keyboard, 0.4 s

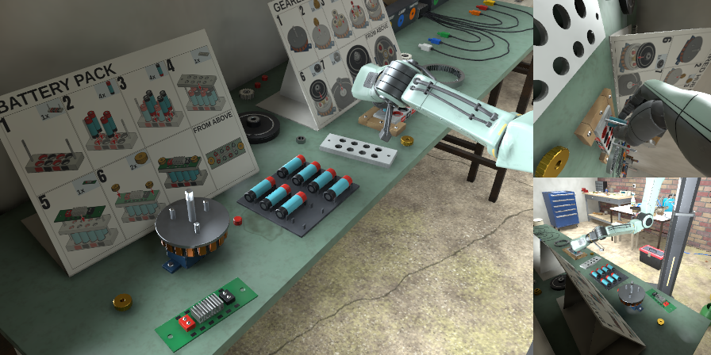R 276 592 1091, 57 58 58, -72 1 70, 5, tips 20 41 149, 21 77 150, 9 54 75, -14 52 67. Base. Camera 642, -1 60 80, 100 1 0

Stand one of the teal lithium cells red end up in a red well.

> z5 thumb 0 -3 0 index -1 5 0 middle 0 -1 1 ring 0 -1 1
